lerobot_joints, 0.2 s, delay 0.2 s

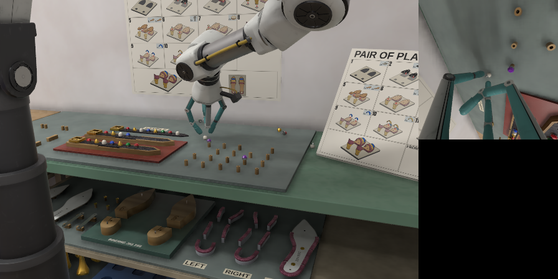R joints 46 51 -89 111 26 -48 -70, 562 -139 34, 45 25 -86, -79 55 -26, 39, tips 0 -17 200, -38 -22 123, -15 8 200. Torso joints 511. Base. Camera -456 -575 361, 88 37 -30, 38 -93 -3
{"j1.pos": 46.2, "j2.pos": 51.1, "j3.pos": -88.5, "j4.pos": 110.6, "j5.pos": 25.9, "j6.pos": -47.9, "j7.pos": -69.5, "grip.pos": 22, "thumb_x.pos": 0.0, "thumb_y.pos": -17.2, "thumb_z.pos": 199.8, "index_x.pos": -37.9, "index_y.pos": -21.7, "index_z.pos": 122.6, "middle_x.pos": -14.8, "middle_y.pos": 8.3, "middle_z.pos": 199.9, "t1.pos": 510.6, "forward.pos": 0.0, "left.pos": 0.0, "turn_left.pos": 0.0}

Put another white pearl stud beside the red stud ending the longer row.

{"j1.pos": 41.9, "j2.pos": 50.8, "j3.pos": -87.4, "j4.pos": 107.6, "j5.pos": 18.5, "j6.pos": -42.1, "j7.pos": -66.9, "grip.pos": 22, "thumb_x.pos": 0.0, "thumb_y.pos": -17.2, "thumb_z.pos": 199.9, "index_x.pos": -37.9, "index_y.pos": -21.6, "index_z.pos": 123.1, "middle_x.pos": -14.8, "middle_y.pos": 8.4, "middle_z.pos": 199.9, "t1.pos": 510.6, "forward.pos": 0.1, "left.pos": -0.2, "turn_left.pos": 0.0}
